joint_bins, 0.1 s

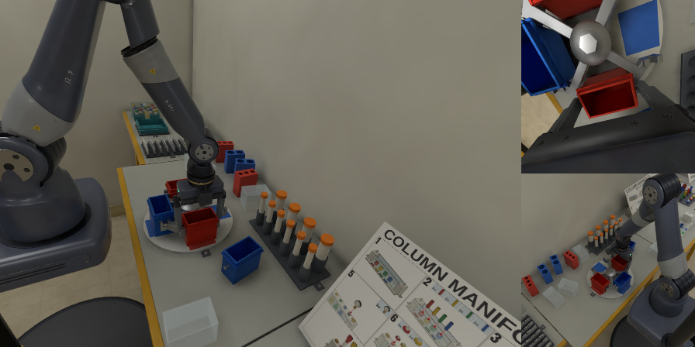R joints 11 35 114 0 30 79, 388 -63 881, 0 0 -100, 100 -1 0, 104. Torso joints 540. Base. Camera 195 -583 1363, 50 70 -50, 85 -50 15

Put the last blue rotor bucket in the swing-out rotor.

128 124 128 128 132 128 241 128 128 128 128
